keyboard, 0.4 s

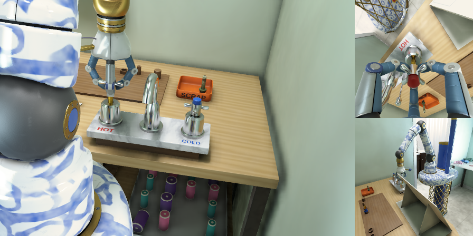R -117 394 747, 0 100 1, -11 -1 99, 19, tips 0 -19 132, 15 9 132, -13 8 131. Base. Camera 1372, 5 52 85, 100 -10 0

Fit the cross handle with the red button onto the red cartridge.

> f2 x15
